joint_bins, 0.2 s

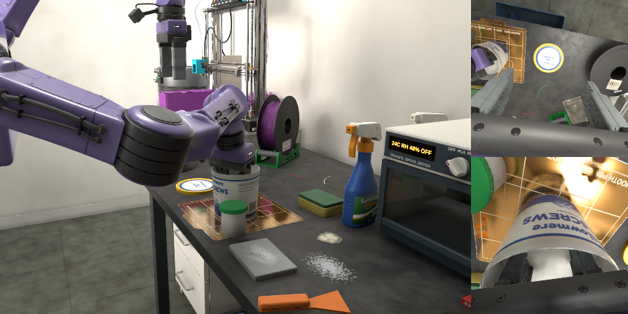R joints 65 33 108 90 33 101 173, 561 -110 46, 15 8 -98, -50 87 0, 46. L joints 151 12 40 93 -3 -87 67, 481 83 309, 0 0 -100, 0 100 0, 94. Torso joints 689. Camera 179 -894 369, 42 87 -26, 90 -44 0

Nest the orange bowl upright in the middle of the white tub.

128 128 128 128 128 128 128 97 128 128 128 128 128 128 128 255 128
